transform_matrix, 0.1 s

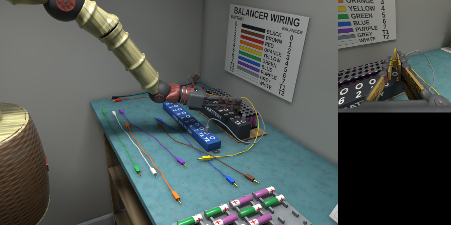R 861 -123 132, 91 -37 -18, -38 -92 0, 11. Base. Camera 239 -877 576, 38 80 -45, 90 -43 0
matrix: 0.166 -0.381 0.909 0.861 -0.070 -0.925 -0.375 -0.123 0.984 -0.001 -0.181 0.132; gripper: 0.011
base: 0.000 0.000 0.000

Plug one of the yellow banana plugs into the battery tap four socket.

matrix: 0.167 -0.381 0.909 0.860 -0.070 -0.925 -0.374 -0.121 0.983 -0.001 -0.181 0.129; gripper: 0.000
